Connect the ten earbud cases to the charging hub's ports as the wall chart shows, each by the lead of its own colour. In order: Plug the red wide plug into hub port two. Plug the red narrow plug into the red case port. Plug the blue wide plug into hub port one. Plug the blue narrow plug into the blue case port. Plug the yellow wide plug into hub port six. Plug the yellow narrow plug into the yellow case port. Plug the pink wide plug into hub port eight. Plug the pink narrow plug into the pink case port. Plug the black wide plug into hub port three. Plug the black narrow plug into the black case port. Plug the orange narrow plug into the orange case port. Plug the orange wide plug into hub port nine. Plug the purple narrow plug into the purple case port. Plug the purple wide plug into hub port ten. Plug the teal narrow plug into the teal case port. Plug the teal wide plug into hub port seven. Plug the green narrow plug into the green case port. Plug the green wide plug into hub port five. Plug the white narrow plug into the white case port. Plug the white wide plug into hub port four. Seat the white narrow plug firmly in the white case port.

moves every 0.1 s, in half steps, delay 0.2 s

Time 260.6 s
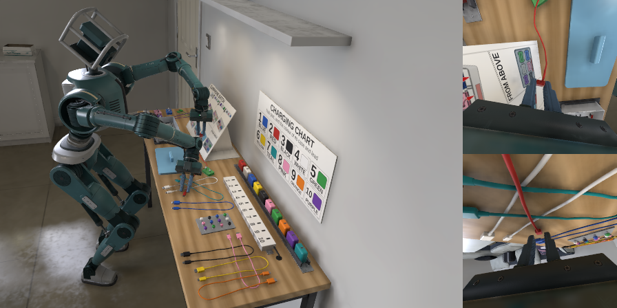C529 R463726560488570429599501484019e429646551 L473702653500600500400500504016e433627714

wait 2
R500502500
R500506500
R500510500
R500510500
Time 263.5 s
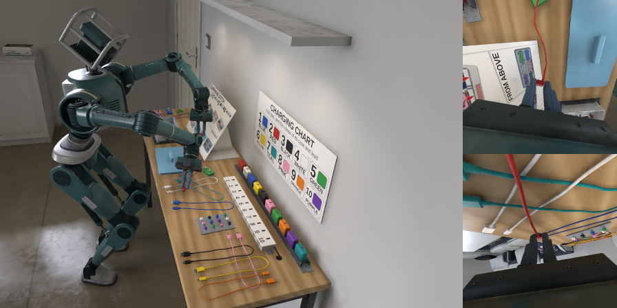C529 R463715560489572431599500484011e427639548 L473702653500600500400500504016e433627714

R496378473535502496500 L514436508
R496380473541500495500 L513402518
R498382480543500494500 L499384526
R507386512549500492500 L469386539
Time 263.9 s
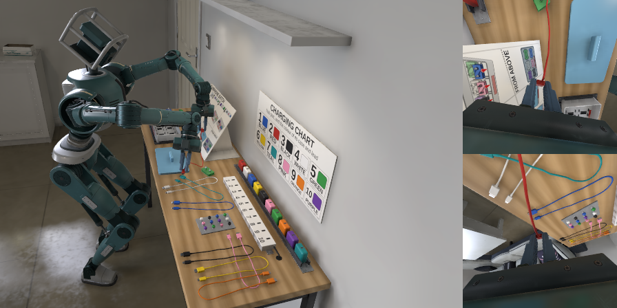C529 R462690555493587450599499484011e413626532 L475690655500600500400500504016e431622715

R518400547553500492500e473476486 L435408547e452448560
R529438590550500494500e505484513 L406444553e443460577
R537478615541500495500e531496533 L390478553e441476581
R535510616530500496500e542506540 L393502544
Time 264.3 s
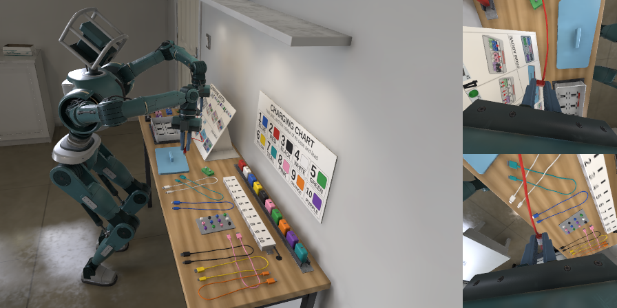C529 R465669564498599485599500484011e407621527 L463670664501600500400501504016e422612727

R530518596519500496500 L411512534
R516516555510500497500 L446512518
L479508508
R501502502
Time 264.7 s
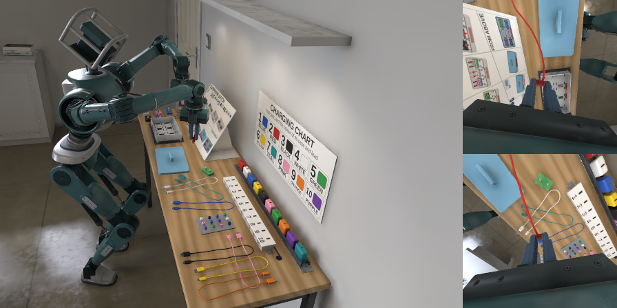C529 R471671583500600500599500484011e414622535 L446671671501600500400501504016e413611739

hold
R500500500 L500500500
hold
B500498501
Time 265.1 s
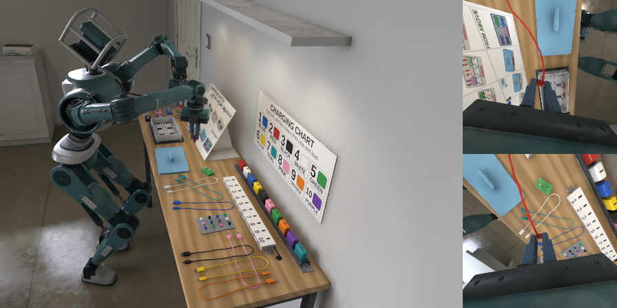C529 R471672583501600500599499484011e414622535 L445672671500600500400500504016e413612739

B501496502
B502492504
B504489505
B505485507
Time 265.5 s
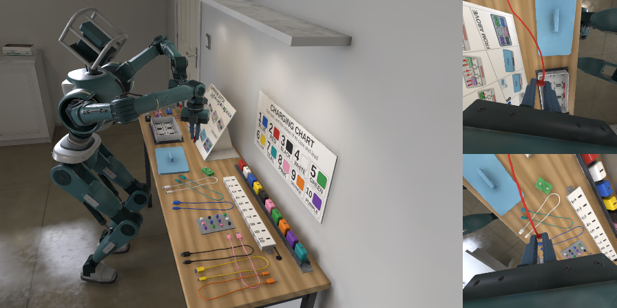C529 R472672582501600500599499485011e415622533 L445672670500600500400500503016e413612738

B505482508
B506480510
B507477511
B508474513
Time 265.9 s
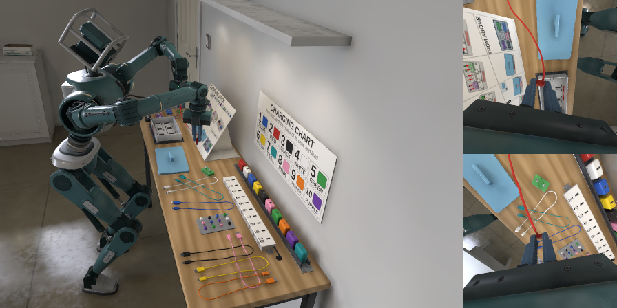C529 R475672578501600500599499487011e419622528 L446672665500600500400500501016e412612732

B508472514
B509470515
B510467516
B511465517
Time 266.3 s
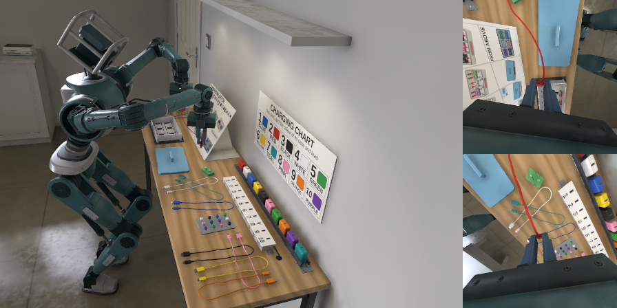C529 R480672572501600500600499491011e427622519 L448672658500600500400500497016e411612723

B511464518
B511463518
B512461519
B512460520
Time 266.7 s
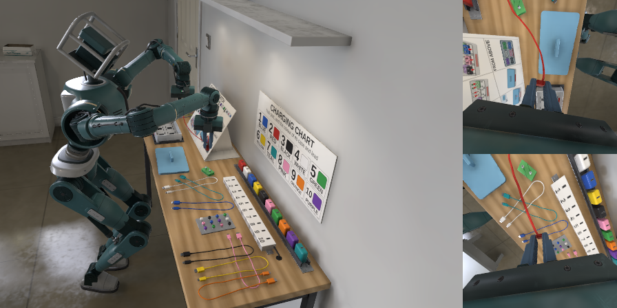C529 R488672564501600500600499496011e437622508 L451672648500600500400500492016e411612711

B513459520
B512459520
B513459520
B512460520
